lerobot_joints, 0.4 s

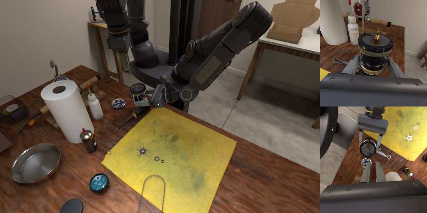R joints -63 45 -42 64 15 88 81, 446 78 245, -2 8 -100, 81 58 3, 11. L joints 42 34 27 125 65 41 27, 412 99 73, 30 -89 -34, -95 -32 0, 69. Torso joints 529. Base. Camera 863 514 594, -60 -41 -69, -56 83 0
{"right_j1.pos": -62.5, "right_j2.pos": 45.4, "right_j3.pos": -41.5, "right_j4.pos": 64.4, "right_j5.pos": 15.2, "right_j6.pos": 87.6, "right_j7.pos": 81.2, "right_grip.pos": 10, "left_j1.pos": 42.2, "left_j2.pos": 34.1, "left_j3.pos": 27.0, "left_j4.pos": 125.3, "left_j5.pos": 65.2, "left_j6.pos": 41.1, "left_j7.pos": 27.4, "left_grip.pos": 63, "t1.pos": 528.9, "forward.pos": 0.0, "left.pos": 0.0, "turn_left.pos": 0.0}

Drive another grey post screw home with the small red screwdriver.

{"right_j1.pos": -57.4, "right_j2.pos": 42.1, "right_j3.pos": -30.2, "right_j4.pos": 65.2, "right_j5.pos": 7.4, "right_j6.pos": 86.5, "right_j7.pos": 30.5, "right_grip.pos": 0, "left_j1.pos": 42.2, "left_j2.pos": 33.9, "left_j3.pos": 27.1, "left_j4.pos": 125.3, "left_j5.pos": 65.2, "left_j6.pos": 41.3, "left_j7.pos": 27.5, "left_grip.pos": 54, "t1.pos": 528.3, "forward.pos": 0.0, "left.pos": 0.0, "turn_left.pos": 0.0}
